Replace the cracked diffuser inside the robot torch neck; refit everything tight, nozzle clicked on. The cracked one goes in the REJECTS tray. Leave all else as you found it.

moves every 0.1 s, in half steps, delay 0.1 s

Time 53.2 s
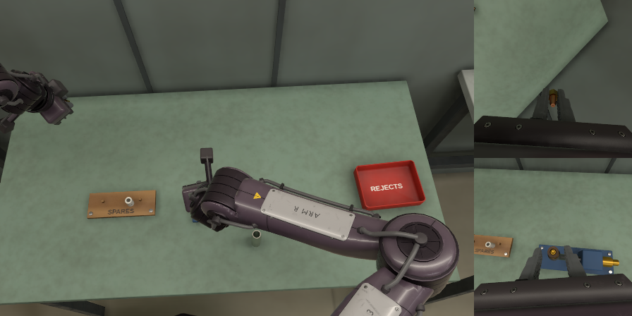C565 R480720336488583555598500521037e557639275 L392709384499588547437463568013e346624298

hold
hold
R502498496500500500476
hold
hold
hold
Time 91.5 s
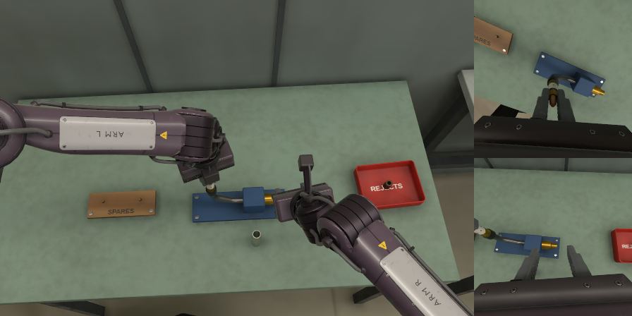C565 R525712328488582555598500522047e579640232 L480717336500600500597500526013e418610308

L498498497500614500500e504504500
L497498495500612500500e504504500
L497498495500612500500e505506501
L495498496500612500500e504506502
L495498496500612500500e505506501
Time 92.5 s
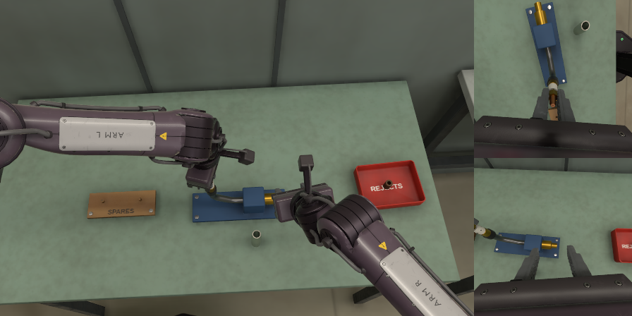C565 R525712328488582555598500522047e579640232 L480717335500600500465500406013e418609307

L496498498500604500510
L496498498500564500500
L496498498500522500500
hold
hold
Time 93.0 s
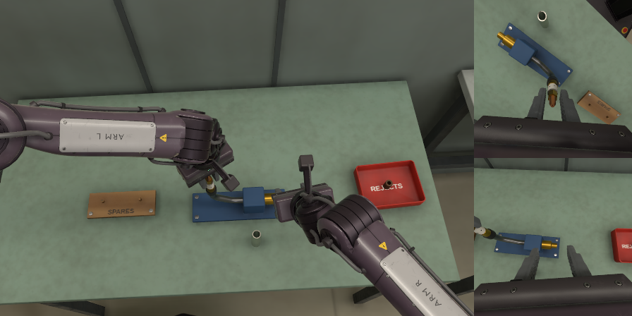C565 R525712328488582555598500522047e579640232 L480717335500600500417500444023e419608306

hold
L497500499500450500500
L497500499500402500500
L496500498500388500500
L496498498500388500500
L496498498500388500500
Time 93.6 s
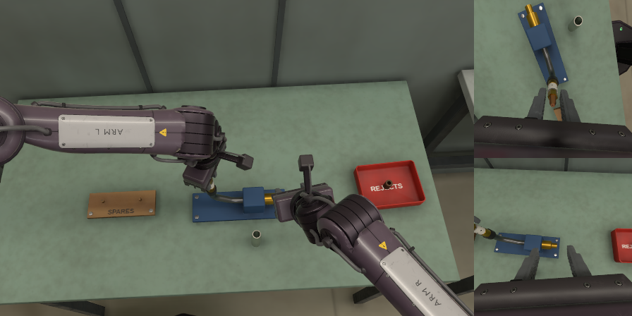C565 R525712328488582555598500522047e579640232 L480717335500600500473500404023e417613309

L499498498500388500500
L499498498500388500500
L498500497501388502500
L496500498501388502500e503526505
L496498498500388500500e501512502
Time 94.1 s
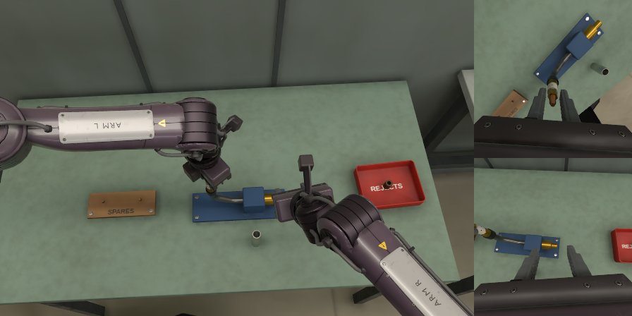C565 R525712328488582555598500522047e579640232 L480717335500600500573500432023e413622313

L496498498500388500500e506502499
L498498497500388500500e508498498
L499498498502388499500e504504500
L497498499500388500500e504506500
L496500498500386500500e506502499
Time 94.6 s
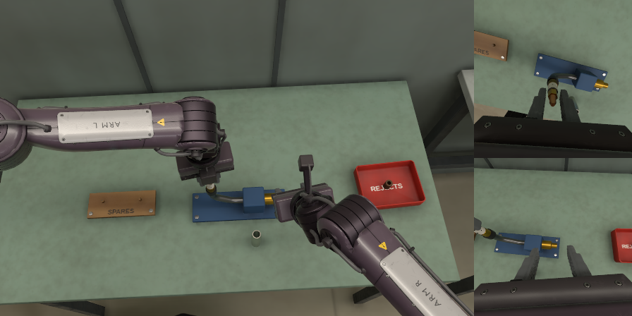C565 R525712328488582555598500522047e579640232 L480717335500600500594500533023e413623313

L496498498501386502500e506502499
L498498497500388500500e506502499
L498498497500388500500e508500498
L496498498500388500500e504504500
L497500499500388500500e504504500
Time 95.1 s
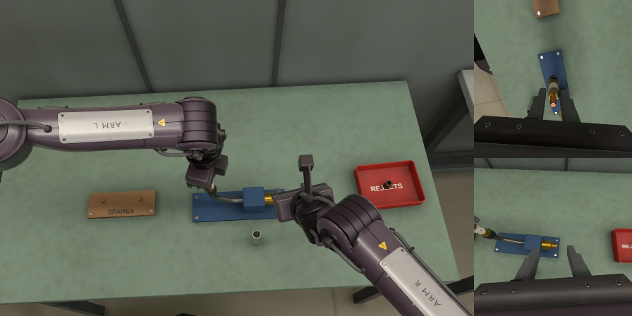C565 R525712328488582555598500522047e579640232 L480717335500600500515500599023e413623313

L497500499500386500500e506502499
L498498497500388500477e504506500
L498498497500388500500e502500499
L497498499500394500500
L497498499500436500500
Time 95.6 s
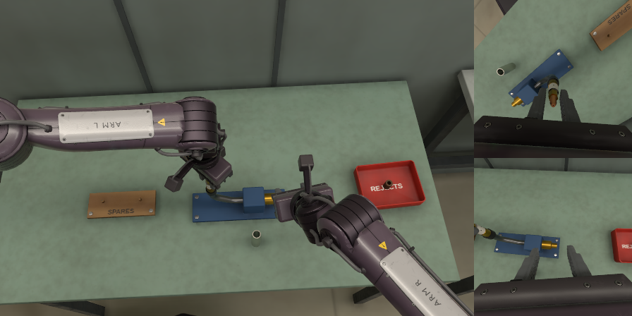C565 R525712328488582555598500522047e579640232 L480717335500600500419500559016e413623313

L498498497500478500500
hold
hold
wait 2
L496500498502550499500e510482494
L496500498502598499500
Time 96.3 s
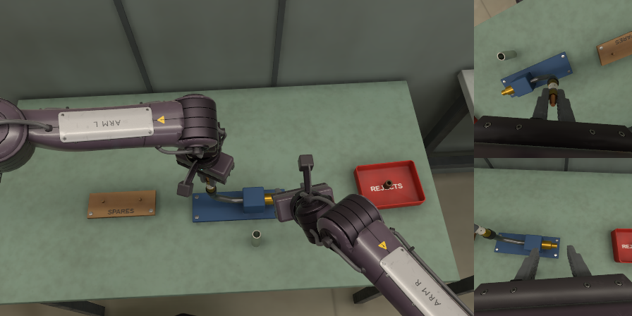C565 R525712328488582555598500522047e579640232 L480717335500600500410500543013e412625314

L496500498500612500500
L498500497500612500500e516472488
L498500497500612500500
L498500497500612500500
L498500497500612500500e519472485
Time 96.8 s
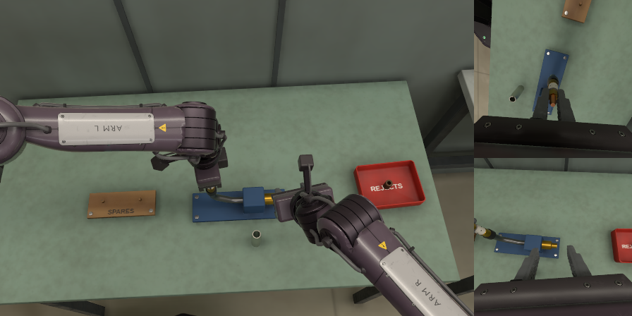C565 R525712328488582555598500522047e579640232 L480717335500600500490500599013e415616311

L498500497500612500500
L496500498500614500500
L496500498500614500500e510496494
L496500498500612500500e503506501
L496500498500612500500e503506501
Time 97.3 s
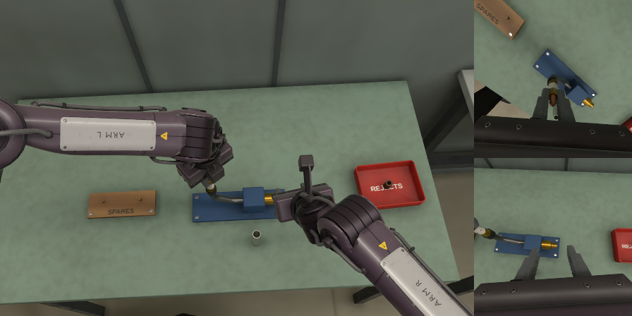C565 R525713328488582555598500522047e579640232 L480717336500600500584500555013e418610308

L498500497500612500500e504504500
L498500497500612500500e504504500
L498500497500612500500e505506501
L496500498500612500500e504508502
L496500498500614500500e504508502
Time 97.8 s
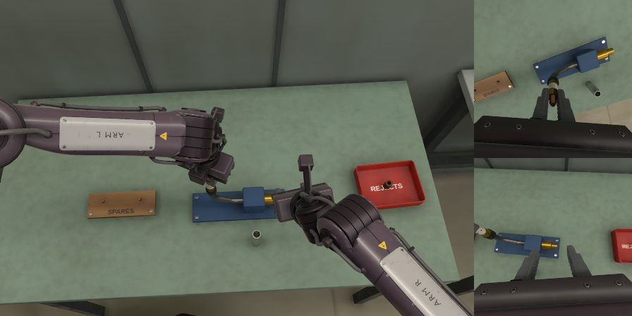C565 R525712328488582555598500522047e579640232 L480717336500600500588500452013e418610308

L496500498500614500500e504506500
L496500498498612501500e508502498
L496500498500612500500e510500497
L496500498500612500500e506504499
L496500498500612500500e505508501
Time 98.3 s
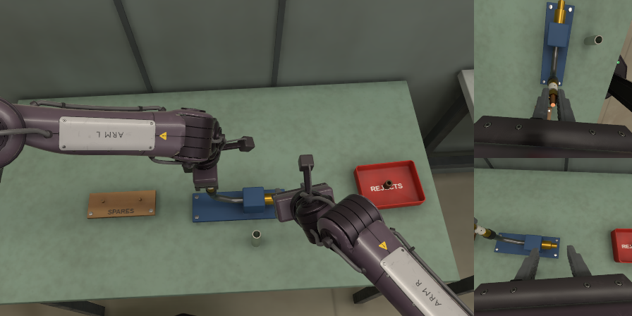C565 R525712328488582555598500522047e579640232 L480717335500600500497500400013e418609307

L496500498500612500500e505506501
L496500498500604500510
L496500498500564500500e510496494
L496500498500522500500
hold
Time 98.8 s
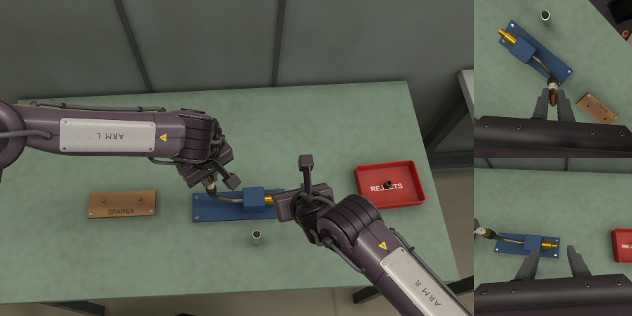C565 R525712328488582555598500522047e579640232 L480717335500600500418500442013e419608307

hold
hold
L499496498500450500500
L499498498500402500500
L497500499500390500500
